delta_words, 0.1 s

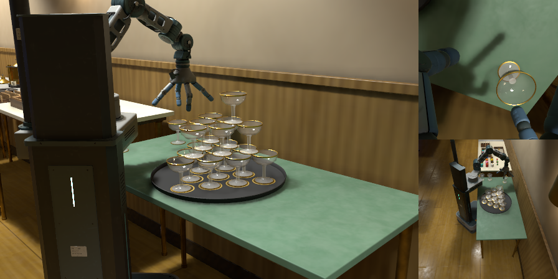R -114 339 1847, -1 100 -1, -37 0 93, 105, tips 0 -62 157, 126 0 136, 0 62 157, -126 0 136. Base. Camera 1227, 0 26 97, 100 2 0

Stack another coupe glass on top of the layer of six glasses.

R left 19 down 22 away 43 tipright 1t500499500
